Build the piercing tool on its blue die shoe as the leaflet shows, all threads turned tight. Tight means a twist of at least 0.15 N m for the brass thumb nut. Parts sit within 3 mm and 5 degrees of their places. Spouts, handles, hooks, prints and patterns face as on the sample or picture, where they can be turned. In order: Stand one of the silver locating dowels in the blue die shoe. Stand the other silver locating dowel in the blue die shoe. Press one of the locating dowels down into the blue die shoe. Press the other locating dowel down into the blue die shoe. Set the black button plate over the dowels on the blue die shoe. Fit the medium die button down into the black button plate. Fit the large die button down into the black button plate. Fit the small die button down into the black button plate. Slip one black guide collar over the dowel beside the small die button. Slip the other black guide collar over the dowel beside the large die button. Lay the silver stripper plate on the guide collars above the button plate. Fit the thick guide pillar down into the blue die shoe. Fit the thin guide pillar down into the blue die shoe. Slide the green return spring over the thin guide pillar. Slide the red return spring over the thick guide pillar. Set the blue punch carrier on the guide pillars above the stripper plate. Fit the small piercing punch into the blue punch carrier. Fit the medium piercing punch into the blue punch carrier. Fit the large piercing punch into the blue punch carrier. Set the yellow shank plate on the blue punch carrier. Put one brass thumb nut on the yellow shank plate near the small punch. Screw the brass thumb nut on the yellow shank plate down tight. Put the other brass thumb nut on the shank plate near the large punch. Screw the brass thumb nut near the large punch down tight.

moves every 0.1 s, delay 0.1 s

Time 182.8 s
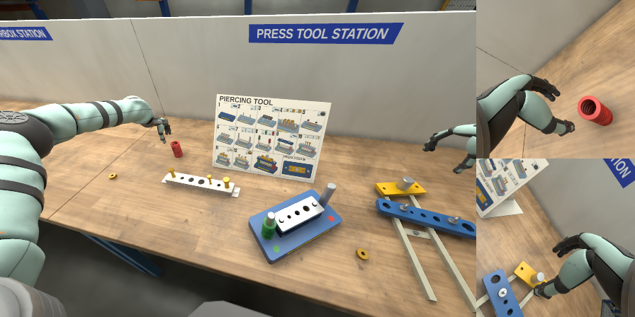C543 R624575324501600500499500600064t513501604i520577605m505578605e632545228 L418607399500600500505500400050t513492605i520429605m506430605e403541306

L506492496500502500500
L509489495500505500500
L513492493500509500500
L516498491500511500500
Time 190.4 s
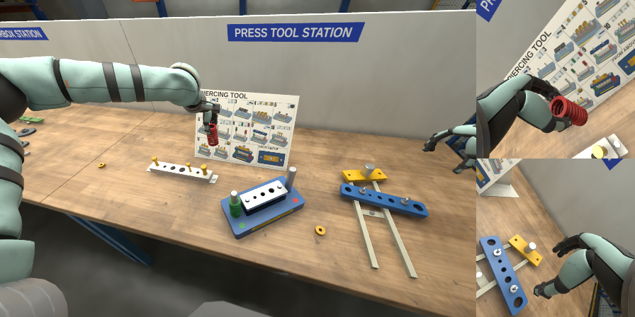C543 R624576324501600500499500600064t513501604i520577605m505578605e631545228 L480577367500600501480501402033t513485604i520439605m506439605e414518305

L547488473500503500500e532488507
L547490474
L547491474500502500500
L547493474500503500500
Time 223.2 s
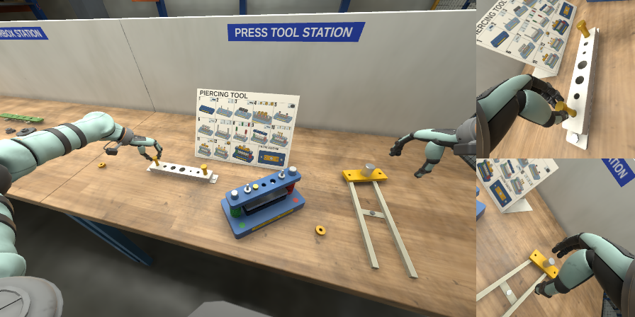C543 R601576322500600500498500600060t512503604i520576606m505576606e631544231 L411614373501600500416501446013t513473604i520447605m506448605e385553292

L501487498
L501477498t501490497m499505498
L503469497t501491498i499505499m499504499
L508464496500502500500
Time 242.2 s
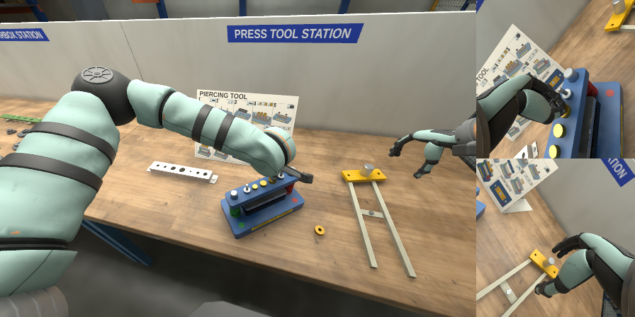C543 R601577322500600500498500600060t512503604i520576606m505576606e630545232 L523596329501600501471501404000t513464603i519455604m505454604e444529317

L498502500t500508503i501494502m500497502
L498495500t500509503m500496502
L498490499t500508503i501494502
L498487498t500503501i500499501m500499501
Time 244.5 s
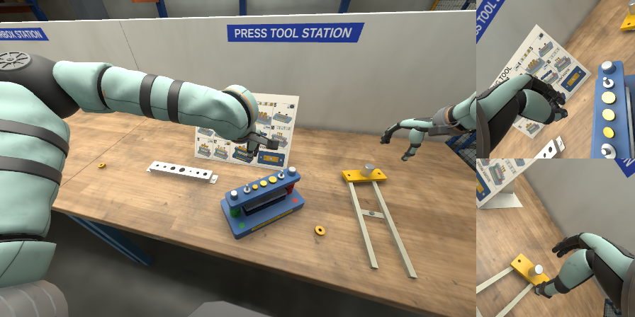C543 R611585344499600499497501600062t512502605i520577606m506577606e623555251 L502579338500600500466500406005t513470605i520452605m505452605e417524309

R510540523 L454492519500503501500
R507539516 L454494520500503501500
R504531508 L455495520500503500500
R501521502 L455496520500503500500
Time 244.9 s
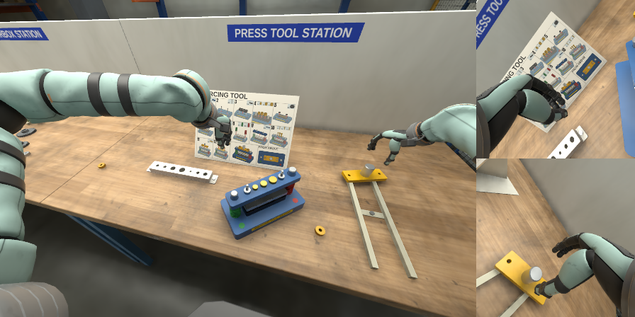C543 R615600354500600499496501600062t512502605i520577606m506577606e619562257 L484577346500600500462500408005t513470605i520452605m505452605e403526302

R500511499 L454496520501504500500
R500502499 L454497520500504501500
L454498520500503501500
L456499519500503500500
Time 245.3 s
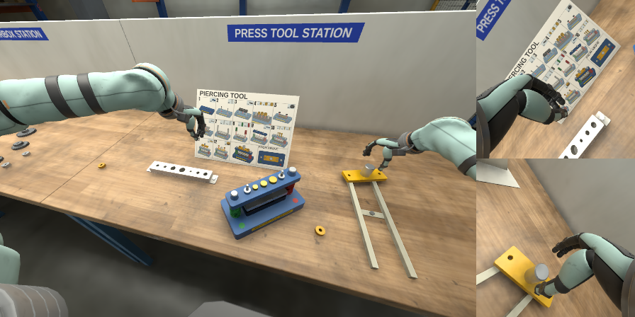C543 R616606355500600500496500600062t512502605i520577606m506577606e618566258 L464575356500600500457500410005t513470605i520452605m505452605e391529294

L459500518500503500500
L464500516501503501500
L473499512
L482499507500501500500e499499498
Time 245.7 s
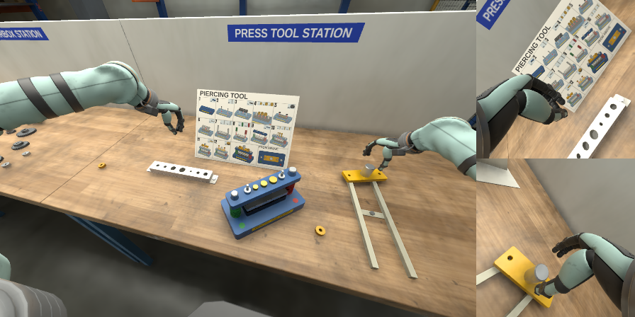C543 R616606355500600500496500600062t512502605i520577606m506577606e618566258 L446576364500600500452500412005t513470605i520452605m505452605e386532288

L491499503
hold
hold
hold
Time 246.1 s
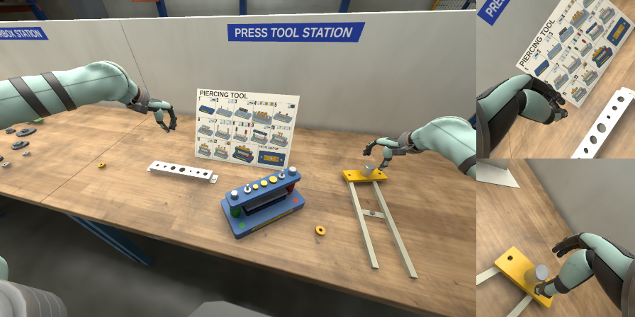C543 R616606355500600500496500600062t512502605i520577606m506577606e618565258 L441576367501600500452500412005t513470605i520452605m505452605e385531287

hold
L501498498
L502498497
hold
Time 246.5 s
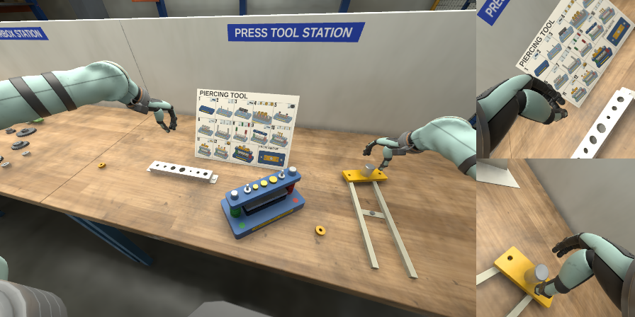C543 R616606355500600500496500600062t512502605i520577606m506577606e618565258 L441576367500600500452500412005t513470605i520452605m505452605e385531287

hold
hold
R500508498
R501517497
R501520498
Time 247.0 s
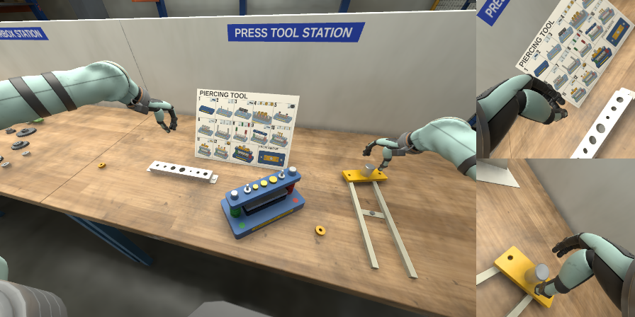C543 R616608354500600500496500600062t512502605i520577606m506577606e618566258 L441576366500600500452500412005t513470605i520452605m505452605e385531287

R500520499
R500520498
R500519499
R500518499
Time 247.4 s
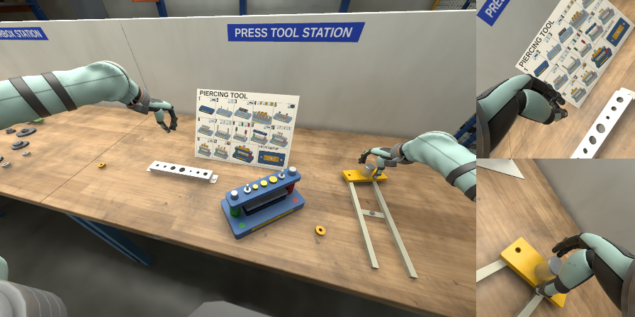C543 R616618354500600500496500600062t512502605i520577606m506577606e617571258 L441576366500600500452500412005t513470605i520452605m505452605e385531287

R500515498t500503500i500499500m500497500
R499508499t500505500i500497500m500495500
R499502499
R500500498t500505500i500497500m500495500
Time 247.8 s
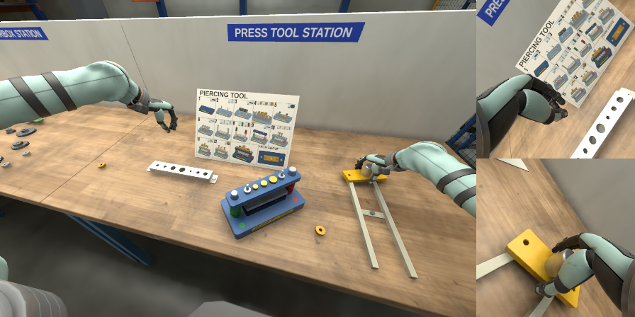C543 R616624354500600500496500600059t512504605i520576606m506575606e616574258 L441576366500600500452500412005t513470605i520452605m505452605e385531287

Rt500504500i500497500m500495500
R500498499t500504500i500497500m500495500
Rt500504500i500497500m500495500
Rt500499500i500497500m500499500
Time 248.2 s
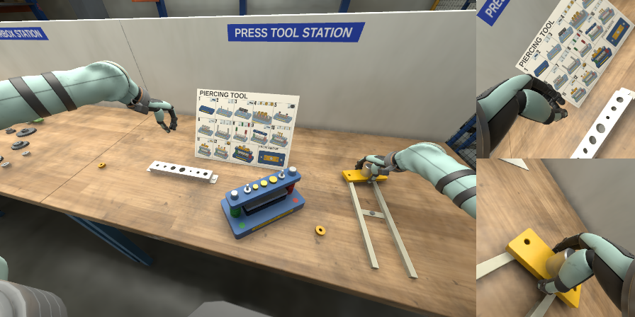C543 R616625354500600500496500600049t512508605i520572606m506569606e616575258 L441576366500600500452500412005t513470605i520452605m505452605e385531287

Ri500496500
hold
Ri500496499
Rt501506500m500496499
Rt501521497i499491499m499489497
Rt503534492i498484498m499483495
Rt503538489i498481497m499482494
Rt503538488i498479496m499480494
hold
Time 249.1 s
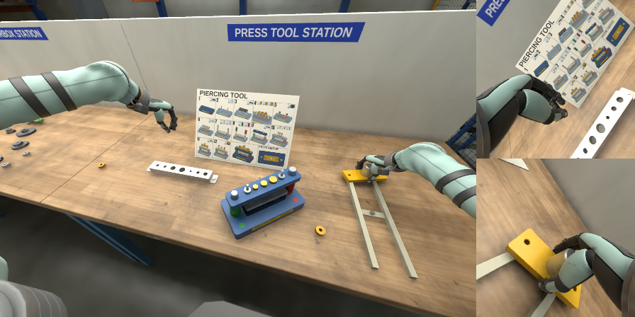C543 R616625354500600500496500600043t512511605i520567605m505567605e616575258 L441576366500600500452500412005t513470605i520452605m505452605e385531287

Ri499479495
Rm500480494
hold
R500496498
R499487498
R497476498
R489462496501499500500
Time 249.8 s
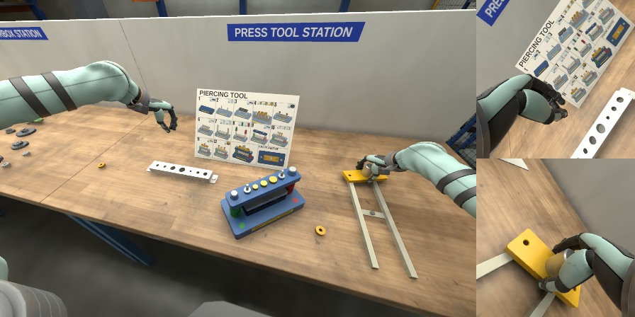C543 R616624354500600499496501600044t512510605i521566605m506567605e616574257 L441576366500600500452500412005t513470605i520452605m505452605e385531286

R480451493501498500500
R471451490500497500500e506479498
R463457488500496500500e505480499
R459464487500495500500e503484500 L499499499
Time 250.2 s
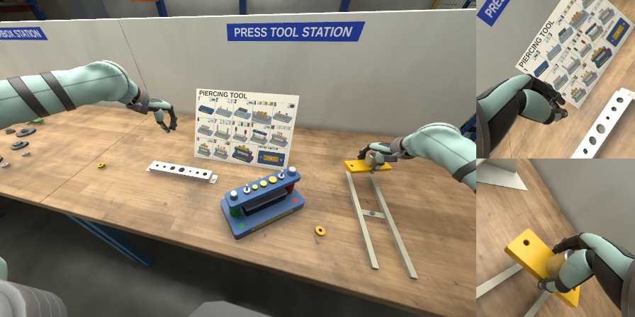C543 R606605351500600500493500600044t512510605i521566605m506567606e620564255 L441576366500600500452500412005t513470605i520452605m505452605e385531286

R457468487500495501500t505539487e500487503
R454471487500495501500e498488505
R453473485500494500500e496489508
R452476485500494500500e494490510
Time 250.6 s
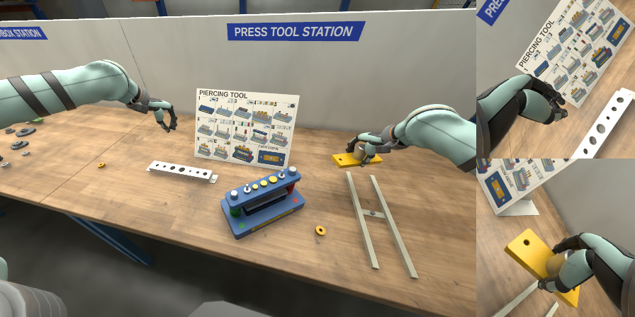C543 R589595346500600501486499599043t512510605i521566605m506567606e621560255 L441576366500600500452500412005t513470605i520452605m505452605e385531286

R450478485500494501500e492491512
R450481485500494501500e490492515
R451482485500494500500e488492517
R451484485499494500500e486492518
